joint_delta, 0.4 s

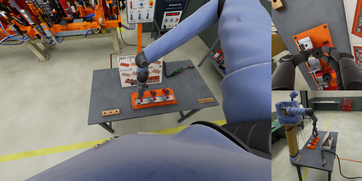R joints 98 27 -129 126 -57 -13 -155, 531 -114 107, 0 0 -100, 92 -39 0, 27, tips 0 -25 177, 15 24 178, -15 25 179. Torso joints 863. Base. Head -8 58. Camera 125 -15 844, 52 -7 -85, -14 -99 0

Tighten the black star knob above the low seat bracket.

R489513523501480499836483t500519492i500487496m500485494 T496 B500500500
